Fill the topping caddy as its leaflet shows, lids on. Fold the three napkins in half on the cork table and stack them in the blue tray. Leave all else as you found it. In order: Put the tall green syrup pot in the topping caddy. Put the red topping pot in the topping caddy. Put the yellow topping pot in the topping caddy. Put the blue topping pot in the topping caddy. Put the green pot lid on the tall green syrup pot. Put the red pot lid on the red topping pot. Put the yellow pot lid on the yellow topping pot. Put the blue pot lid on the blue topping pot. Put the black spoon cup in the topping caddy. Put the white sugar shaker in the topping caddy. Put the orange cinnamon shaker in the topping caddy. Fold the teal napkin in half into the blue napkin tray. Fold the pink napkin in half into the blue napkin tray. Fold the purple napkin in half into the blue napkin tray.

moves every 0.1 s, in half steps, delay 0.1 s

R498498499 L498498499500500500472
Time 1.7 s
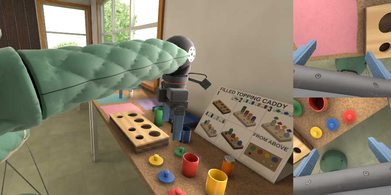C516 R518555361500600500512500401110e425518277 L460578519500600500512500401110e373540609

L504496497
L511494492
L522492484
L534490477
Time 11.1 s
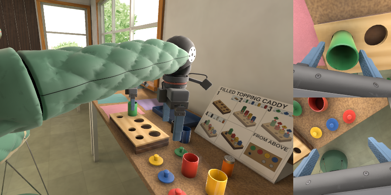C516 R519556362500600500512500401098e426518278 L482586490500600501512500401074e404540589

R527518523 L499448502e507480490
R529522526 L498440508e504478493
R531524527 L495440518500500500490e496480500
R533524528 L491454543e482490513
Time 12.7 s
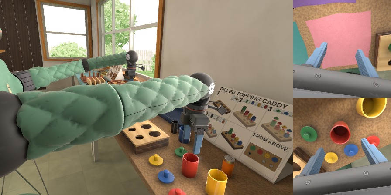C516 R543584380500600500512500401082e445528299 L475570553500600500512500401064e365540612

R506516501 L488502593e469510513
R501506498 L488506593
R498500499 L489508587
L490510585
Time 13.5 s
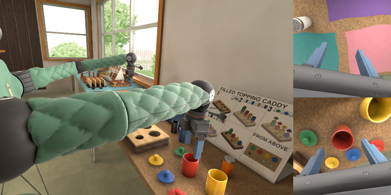C516 R544586381500600500512500401082e445529300 L471576593500600500512500401064e348545618

L489516582
L490516580500500500500
L493514575
L494510564
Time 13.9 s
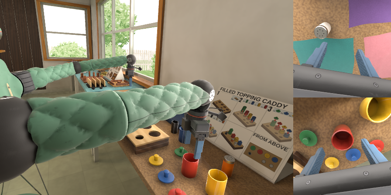C516 R544586381500600500512500401082e445529300 L469580609500600499512499401064e344547619

L494508551
L494504533
L495502522
L497498510
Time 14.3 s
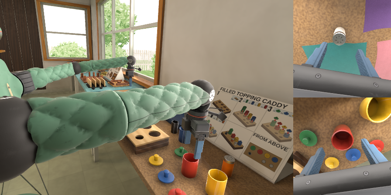C516 R544586381500600500512500401082e445529300 L468582619500600499512499401064e342548619

L497496501
hold
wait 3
R497496496 L500494496
R496494495 L501494494
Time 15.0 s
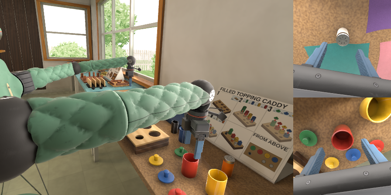C516 R544586381500600500512500401082e445529300 L468582620500600500512500401064e342548619

hold
hold
hold
R498508499
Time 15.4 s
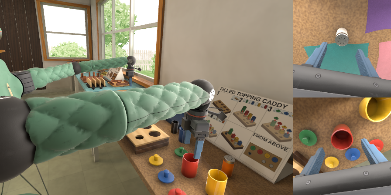C516 R543586381500600500512500401082e445529300 L468582620500600500512500401064e343548619

R498520499
R499532497
R499540497
R501542498e512520515
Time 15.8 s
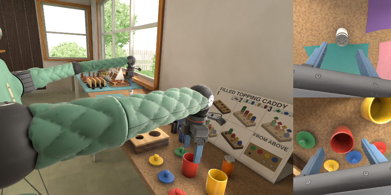C516 R544594381500600500512500401082e446532299 L468582620500600500512500401064e343548619

R501540498 Le515496497
R498532499
R498522499
R499510497
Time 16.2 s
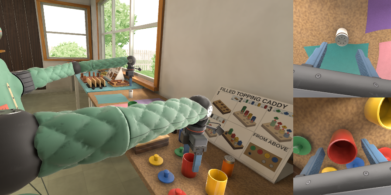C516 R544601381500600500512500401082e446534300 L468582620500600500512500401064e343547619

hold
hold
R496496498500500500468
hold
hold
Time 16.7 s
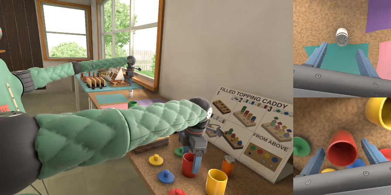C516 R544601381500600500512500401072e446534300 L468582620500600500512500401064e343548619

hold
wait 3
R498498499501500498490
hold
R499498497500500500500
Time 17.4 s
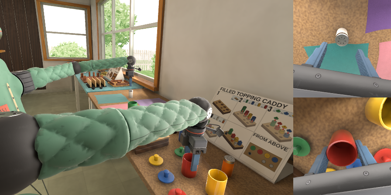C516 R544601381500600500512500401058e446534299 L468582620500600500512500401064e343547619

hold
hold
hold
R498488499
R498476499
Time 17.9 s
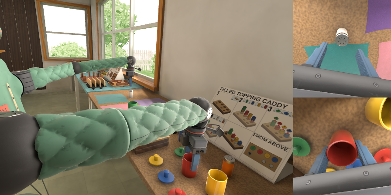C516 R544601381500600500512500401058e446534300 L468582620500600500512500401064e343548619

R498460499
R498448499
R496438498
R496436500
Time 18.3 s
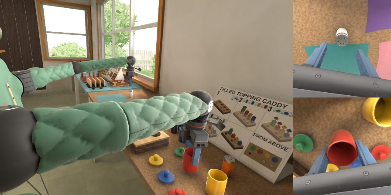C516 R544591381500600500512500401058e446530300 L468582620500600500512500401064e343548619

R491438513
R480452530
R469470551e513484531
R462486566e516488535
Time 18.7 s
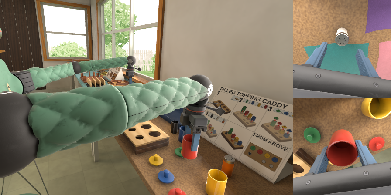C516 R540580388500600500512500401058e446525302 L468582620500600500512500401064e343548619

R456496572
R455498574
R453498577
R453498577
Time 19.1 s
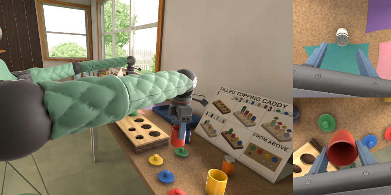C516 R532580402500600499512499401058e448524307 L468582620500600500512500401064e343548619

R453498579e521494547
R453498577
R454496575
R453498577
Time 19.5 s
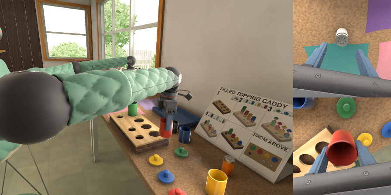C516 R521580420500600500512500401058e451521315 L468582620500600500512500401064e343548619

R454498575
R452498576e521492560
R453498577
R454496575
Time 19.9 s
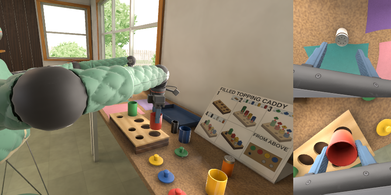C516 R511581437500600499512499401058e454519325 L468582620500600500512500401064e343548619

R453498577
R455498574
R455498574e517498567
R458496568
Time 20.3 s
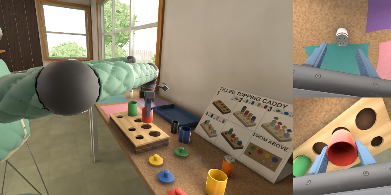C516 R500581457500600500512500401058e457518337 L468582620500600500512500401064e343548619

R462498561
R470502550
R478510534
R485518520
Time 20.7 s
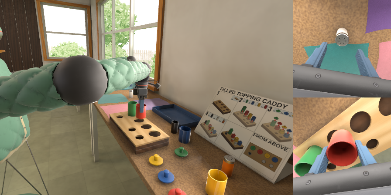C516 R494582468500600500512500401058e459518346 L468582620500600500512500401064e343548619

R494520508
R497516501
R496508498
hold
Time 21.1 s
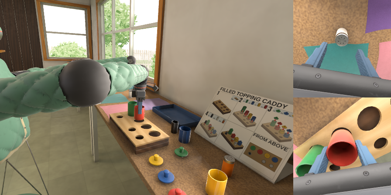C516 R493587470500600500512500401058e460520347 L468582620500600500512500401064e343548619

hold
hold
R498502499
R500508500
R499510497
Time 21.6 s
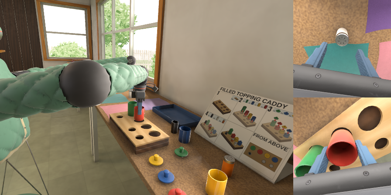C516 R493587470500600500512500401058e460520348 L468582620500600500512500401064e343548619

R499512497
R498514499e505512516
R498514499e505512516
R498514499e506516514
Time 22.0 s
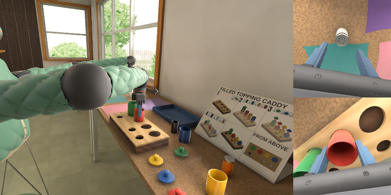C516 R493591470500600500512500401058e460521348 L468582620500600500512500401064e343548619

R497516496e507520513
R497514496e506516514
R499510497 L497496496
R498504499
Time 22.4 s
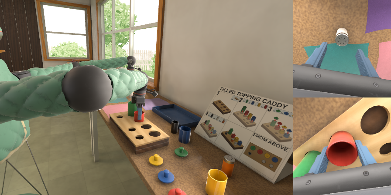C516 R493595470500600500512500401058e460523348 L468582620500600500512500401064e343548619

hold
hold
R498500499500500500515
hold
hold
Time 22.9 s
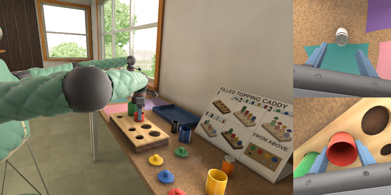C516 R493595470500600500512500401065e461523348 L468582620500600500512500401064e343548619

hold
R499496497
hold
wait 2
R498486499
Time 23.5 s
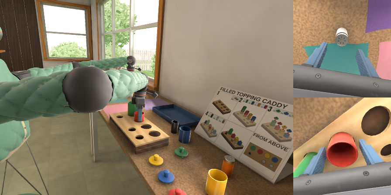C516 R493595470500600500512500401073e461523348 L468582620500600500512500401064e343548619

R498474499
R496460498
R497450496
R501442494
